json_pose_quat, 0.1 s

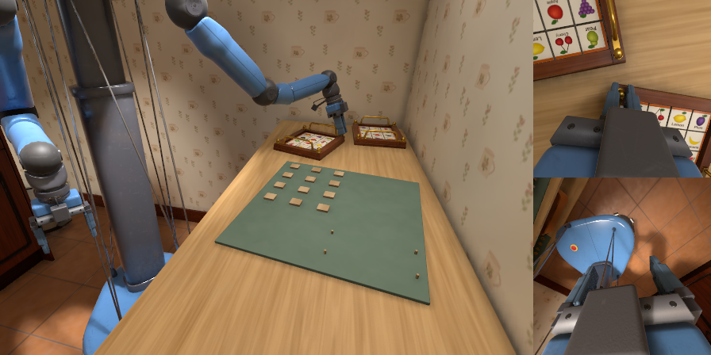R 159 -210 755, 0 0 -100, 0 -100 0, 94. L 207 819 851, 39 12 -92, 29 -96 0, 15. Base. Camera 945 -206 1233, -69 57 -44, 63 77 0
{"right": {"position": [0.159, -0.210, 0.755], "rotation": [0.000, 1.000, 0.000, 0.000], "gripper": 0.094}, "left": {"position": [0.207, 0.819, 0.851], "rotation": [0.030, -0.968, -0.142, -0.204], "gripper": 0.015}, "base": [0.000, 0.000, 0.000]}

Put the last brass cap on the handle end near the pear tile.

{"left": {"rotation": [0.029, -0.968, -0.142, -0.204], "gripper": 0.025}}
